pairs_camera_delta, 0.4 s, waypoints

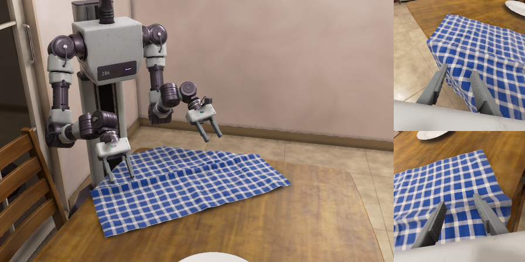R -251 161 1404, 35 87 -35, -90 20 -39, 61. L 66 29 1638, 45 83 -34, -86 30 -42, 50. Camera 813, 0 -90 -44

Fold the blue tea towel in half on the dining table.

R: position x=+0 y=+0 z=+0 | L: position x=-3 y=+3 z=-55 rotation rx=-0.1 ry=+1.6 rz=+6.6
